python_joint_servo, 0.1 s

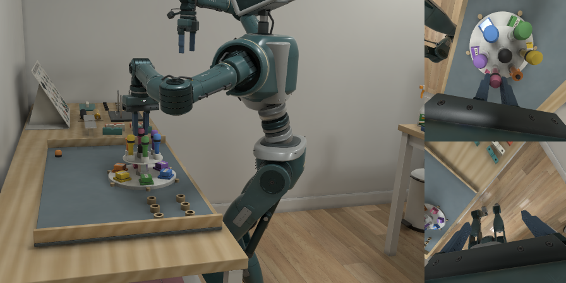R joints 139 42 -109 106 -52 96 -120, 377 -174 389, 0 0 -100, 0 -100 0, 110. L joints 54 73 -53 126 -97 98 7, 350 307 156, 0 0 -100, 68 73 0, 23. Torso joints 402. Base. Camera -329 1688 557, 29 -92 -27, -95 -31 4
right.servo_j([2.421, 0.734, -1.900, 1.850, -0.913, 1.671, -2.098])
right.gripper.move(0.110)
left.servo_j([0.940, 1.276, -0.917, 2.208, -1.687, 1.707, 0.114])
left.gripper.move(0.023)
torso.move(0.402)
base.move(0.000, 0.000, 0.000)

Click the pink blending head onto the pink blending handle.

right.servo_j([2.419, 0.730, -1.899, 1.844, -0.912, 1.672, -2.100])
left.servo_j([0.922, 1.275, -0.930, 2.201, -1.705, 1.686, 0.108])
left.gripper.move(0.014)
